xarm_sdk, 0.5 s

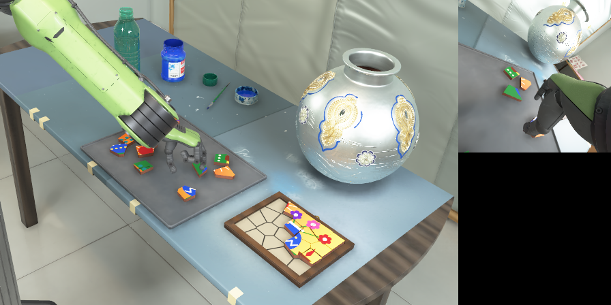R 219 -503 58, -14 -12 -98, 7 -99 12, 38, tips 15 11 124, 15 83 125, 7 44 74, -10 40 66. Base. Camera -937 -482 932, 81 -9 -58, -5 -100 8
arm.set_servo_cartesian([219.1, -503.3, 58.4, 173.2, 8.3, 2.9])
arm.set_gripper_position(332)
arm.move_thumb(14.9, 10.6, 124.1)
arm.move_index(14.7, 82.7, 125.3)
arm.move_middle(6.6, 43.7, 73.8)
arm.move_ring(-10.1, 40.2, 65.9)
base.move(0.0, 0.0, 0.0)

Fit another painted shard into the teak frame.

arm.set_servo_cartesian([238.1, -458.8, 52.6, 176.8, 6.3, -10.8])
arm.set_gripper_position(333)
arm.move_thumb(15.0, 10.6, 124.1)
arm.move_index(14.8, 82.9, 125.3)
arm.move_middle(6.6, 43.7, 73.6)
